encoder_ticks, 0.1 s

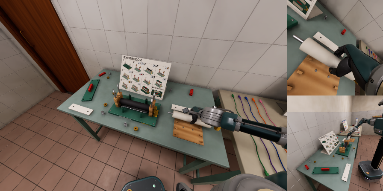R joints 82 96 -111 129 30 -58 86, 386 -390 60, 0 0 -100, 87 -50 0, 41, tips 16 18 124, 23 74 125, 6 73 125, -9 40 60, -21 39 55. Torso joints 691. Base. Head -11 46. Camera 130 -22 614, 68 -13 -72, -20 -98 0
2981,3144,782,3516,2394,1389,3026,41,16,18,124,23,74,125,6,73,125,-9,40,60,-21,39,55,691,0,0,2048,1918,2570

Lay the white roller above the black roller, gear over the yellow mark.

2984,3147,789,3519,2403,1385,3018,26,18,49,115,22,57,121,6,56,119,-9,40,58,-20,39,53,691,0,0,2048,1918,2570
